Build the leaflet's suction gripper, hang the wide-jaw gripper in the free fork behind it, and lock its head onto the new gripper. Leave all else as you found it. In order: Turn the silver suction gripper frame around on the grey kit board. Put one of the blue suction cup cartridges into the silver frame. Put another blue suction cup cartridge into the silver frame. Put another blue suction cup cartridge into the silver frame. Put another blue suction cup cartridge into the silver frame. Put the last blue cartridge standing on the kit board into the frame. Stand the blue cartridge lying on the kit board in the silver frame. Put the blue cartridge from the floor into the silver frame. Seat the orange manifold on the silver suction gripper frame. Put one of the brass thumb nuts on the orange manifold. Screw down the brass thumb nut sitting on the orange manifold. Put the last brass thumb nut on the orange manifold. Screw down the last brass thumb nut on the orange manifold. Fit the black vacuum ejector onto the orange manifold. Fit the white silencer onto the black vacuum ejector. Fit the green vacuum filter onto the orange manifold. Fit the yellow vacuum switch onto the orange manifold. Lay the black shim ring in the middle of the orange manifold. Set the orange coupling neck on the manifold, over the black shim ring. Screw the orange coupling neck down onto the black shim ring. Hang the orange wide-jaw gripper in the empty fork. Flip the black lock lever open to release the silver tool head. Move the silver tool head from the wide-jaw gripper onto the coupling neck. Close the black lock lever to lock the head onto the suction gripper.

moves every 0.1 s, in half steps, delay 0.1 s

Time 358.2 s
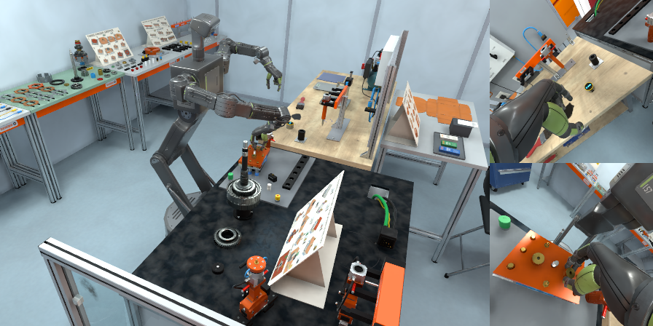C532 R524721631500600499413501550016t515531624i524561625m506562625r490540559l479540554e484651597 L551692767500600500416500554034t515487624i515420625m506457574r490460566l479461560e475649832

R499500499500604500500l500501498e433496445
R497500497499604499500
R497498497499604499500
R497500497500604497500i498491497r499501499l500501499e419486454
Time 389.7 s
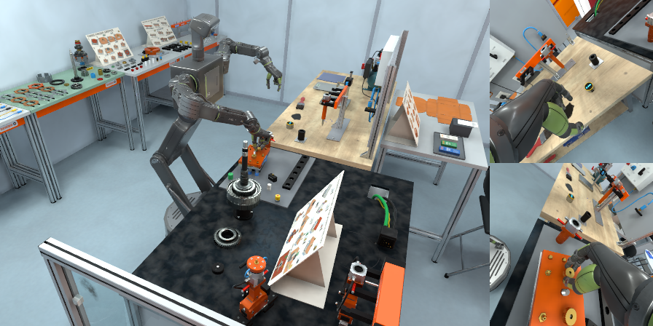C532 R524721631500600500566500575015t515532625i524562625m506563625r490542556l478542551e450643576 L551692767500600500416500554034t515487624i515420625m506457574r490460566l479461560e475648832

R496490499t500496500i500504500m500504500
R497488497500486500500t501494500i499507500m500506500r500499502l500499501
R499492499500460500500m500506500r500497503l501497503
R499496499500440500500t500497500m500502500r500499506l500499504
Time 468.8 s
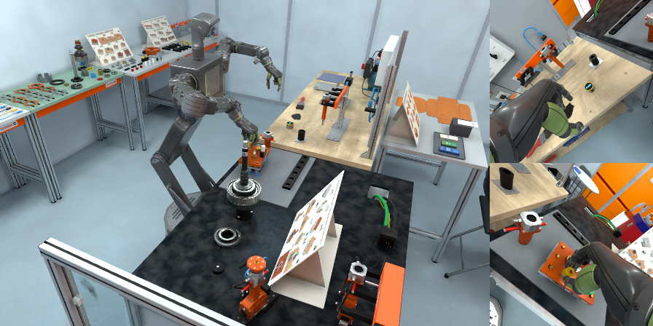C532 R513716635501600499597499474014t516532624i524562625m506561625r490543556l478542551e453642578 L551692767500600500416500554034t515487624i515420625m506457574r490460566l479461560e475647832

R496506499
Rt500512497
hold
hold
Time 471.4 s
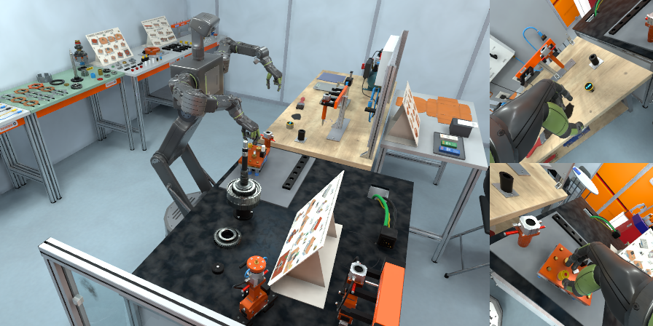C532 R514712635501600499597498474023t515528624i524566625m506566625r490540566l479539560e453640578 L551692767500600500416500554034t515487624i515420625m506457574r490460566l479461560e475647832

Rt500504500i500494500m500495500
Rt500504500i500495500m500495500
Rt500504500i500494500m500495500
Rt500504500i500494500m500495500
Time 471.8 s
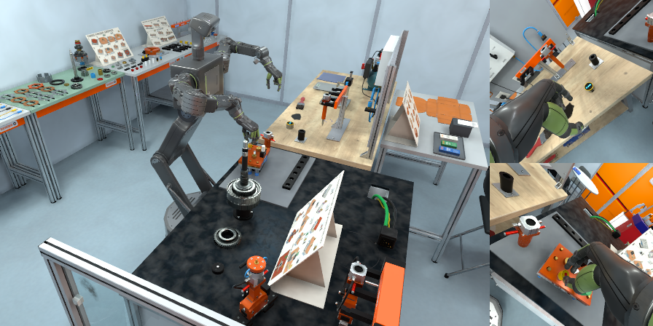C532 R514712635501600499597498474010t515534624i524559626m506559626r490540566l479539560e453641578 L551692767500600500416500554034t515487624i515420625m506457574r490460566l479461560e475647832

Rt500504500i500494500m500495500
Rt500504500i500495500m500495500
Rt500504500m500496500
Rt500505500
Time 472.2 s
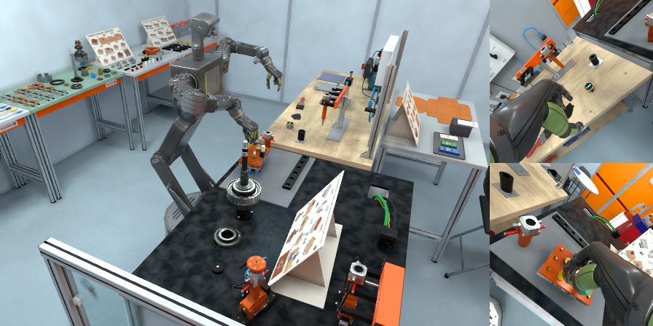C532 R514712635501600499597498474000t515538624i524552626m506553626r490540566l479539560e453641578 L551692767500600500416500554034t515487624i515420625m506457574r490460566l479461560e475647832

Rt500503499i499497499m500498499
Rt500507497i498496498m500496498r500500499l500500499
Rt501511496i498494498m500494497r500500497l501500497
Rt500506498i499497499m500497499
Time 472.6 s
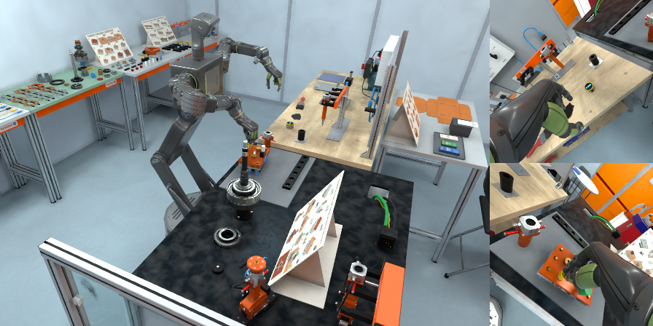C532 R514712635501600499597498474000t515541624i524550626m506551625r490540565l479539559e453641578 L551692767500600500416500554034t515487624i515420625m506457574r490460566l479461560e475647832

R499502499t500503499i500498499m500498499r500500497l501501497
R499506499r500500497l500500498e506496506
R497510500r500501498l500501498e506498503
R499508499
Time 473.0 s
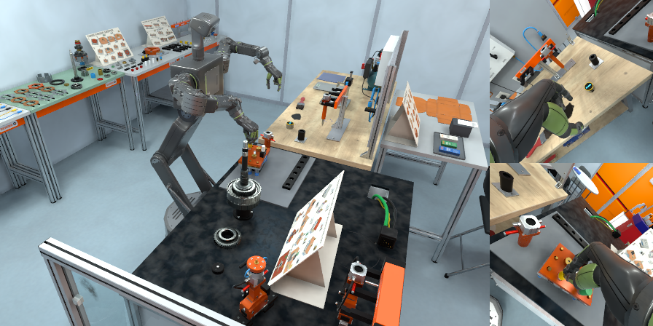C532 R514713635501600499597499474000t515540624i523548625m507550625r490540561l479540556e453640578 L551692767500600500416500554034t515487624i515420625m506457574r490460566l479461560e475648832

R497510497t501507498i499499499m499498499
R497514497t502514495i499496498m499495497
R497516497t502518493i498494497m499493496r499501498l500501498
R499518496499500501500
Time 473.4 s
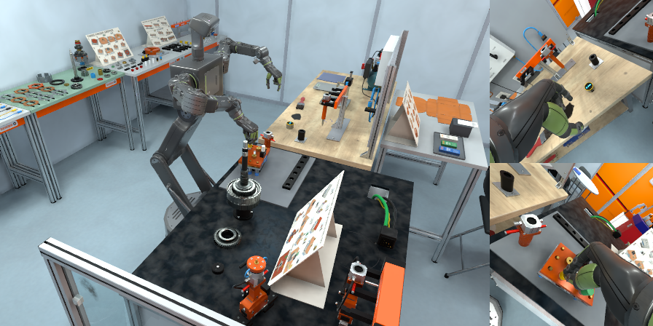C532 R513714635502600499597498474000t514540624i523547625m506549624r490541560l479540555e453641578 L550692767500600500416500554034t515487624i515420625m506457574r490460566l479461560e475648832

R500520494r500501497l500501498
R500522494l500501498
Rr500501498
hold
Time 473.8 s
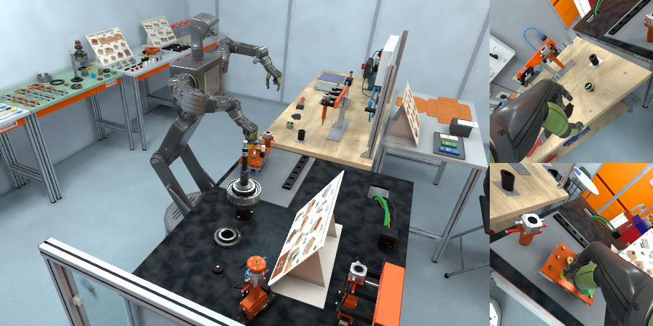C532 R513714636502600498597498475000t514541624i523547624m506549624r490542557l478542552e454641578 L550692767500600500416501554034t515487624i515420625m506457574r490460566l479461560e475648832

hold
Rr500501499
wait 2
R502516493
R502508493501502501500
R502498493
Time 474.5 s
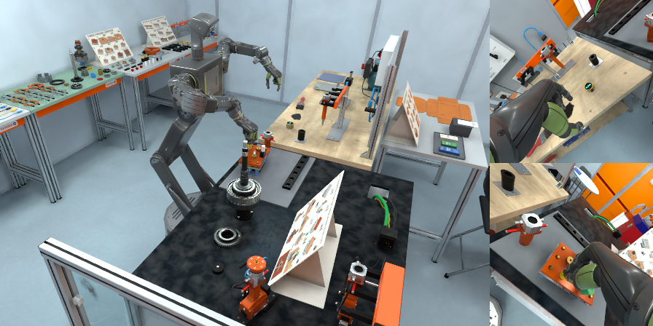C532 R513714636501600499597499474000t514541624i523547624m506549624r490543556l478542551e454641578 L550692767500600500416500554034t515487624i515420625m506457574r490460566l479461560e475648832

R500492494
R500496497499500499500
R497500500
R496492501
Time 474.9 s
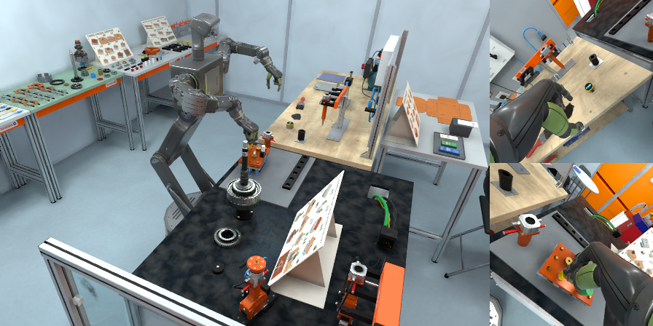C532 R514714635501600499596499474000t514542624i523547624m506548624r490543556l478542551e453641578 L551692767500600500416500554034t515487624i515420625m506457574r490460566l479461560e475648832

R497480500
R499482499
hold
Rt502509497i500499499m500497499r499501498l500501498
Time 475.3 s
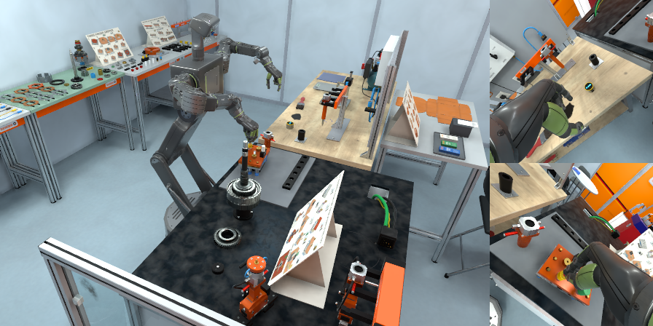C532 R514711635501600498596498474000t514542624i523547624m506548624r490543556l478542551e453639578 L551692767500600500416500554034t515487624i515420625m506457574r490460566l479461560e475648832

Rt501503499i501502500m500501500r500500499l500500499
Rt501503499i502505501r500499501l501499501
Rt500497501i502510503m499498497l500499501
Rt500483503i503527505m498490485l500499501
Rt498465503i499543503m499488467r500498503l500500502
Rt498460500i493542498m499496459r500500505l501499503
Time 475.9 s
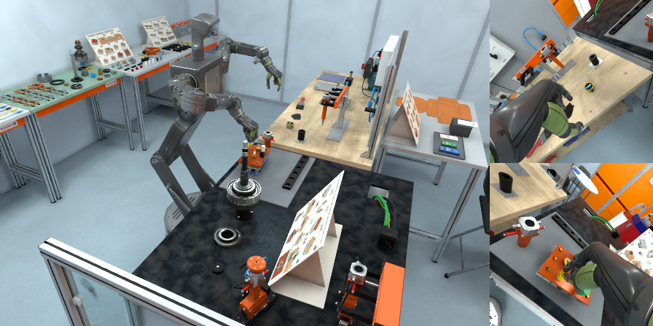C532 R514711635501600498596498474001t515536625i525558628m506546619r490543556l478542551e453639578 L551692767500600500416500554034t515487624i515420625m506457574r490460566l479461560e475648832

Rt501464496i492530495m502504468r500498508l501499504
Rt502478495i495517495m501506484l501498506
Rt502489497i496508497m501502495r500499504
Rr500500502l500499504
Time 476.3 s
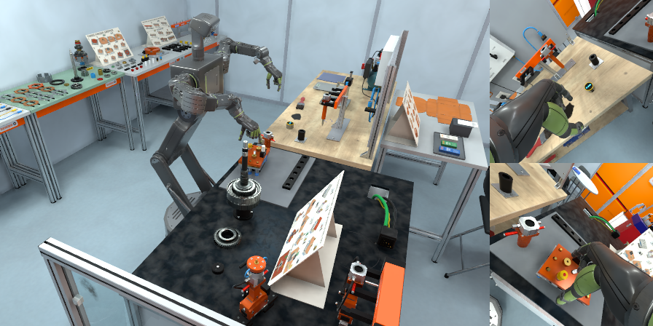C532 R514711635501600498596498474066t514492624i518602625m506543576r490540564l479540556e453639578 L551692767500600500416500554034t515487624i515420625m506457574r490460566l479461560e475648832

hold
hold
hold
R499490479500502500500t500508502i500492502
R501484455500504500500t500516500i499481497
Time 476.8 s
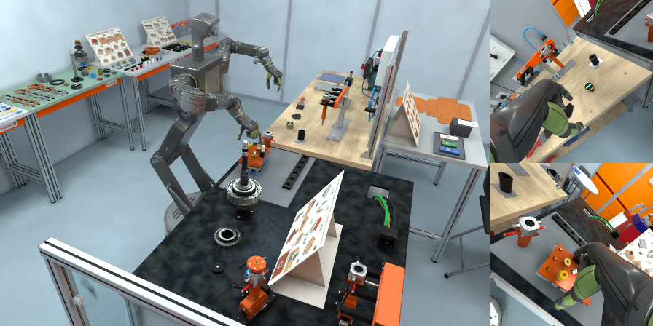C532 R514711635501600498596498474072t515488623i516606623m506543575r490540566l478539560e453639578 L551692767500600500416500554034t515487624i515420625m506457574r490460566l479461560e475648832

R504486427500508500500t500516498e434496481
R506494405501508501500t500511495i500486488e425502483
R506500394501510499500t500510489i501489486e421512485
R504506393501510499500t501511485i501494490
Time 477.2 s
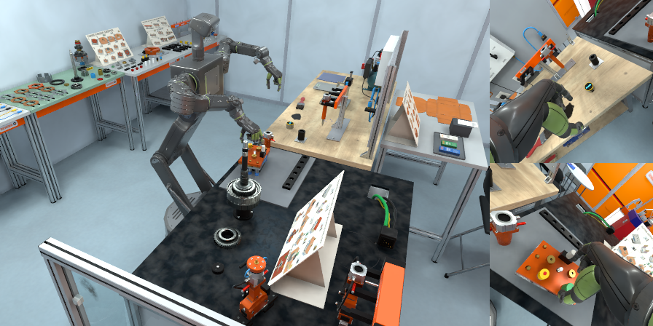C532 R515709621500600499595499469043t515505622i515585619m506543575r490540566l478539560e440639575 L551692767500600500416500554034t515487624i515420625m506457574r490460566l479461560e475648832

R506510394500510500500t500505491i501497495
R507514395500510500500t500505493i500499498e453530495
R507520395500512500500t499501500i500498499m500500499l500500499
R506524397500512500500t500502498l501500500
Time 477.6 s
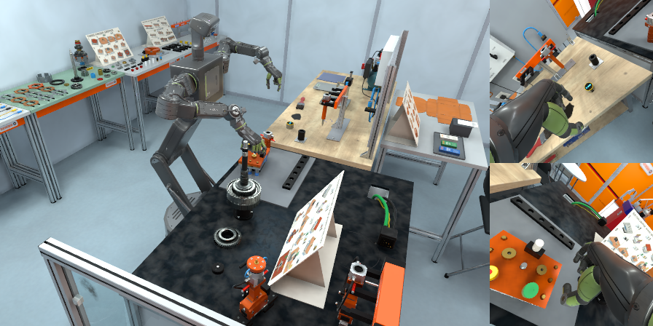C532 R516711598501600499593499462030t516515609i516577608m506543575r490540566l478539560e426644573 L551692767500600500416500554034t515487624i515420625m506457574r490460566l479461560e475648832

R507528398500510500500t500502500i501496499r500500499l501500499
R506536402500510500500t501501498i500501500r499500500l501500500
R504548412500510500500i500501500r500500501
R504558427500510500500r500500501
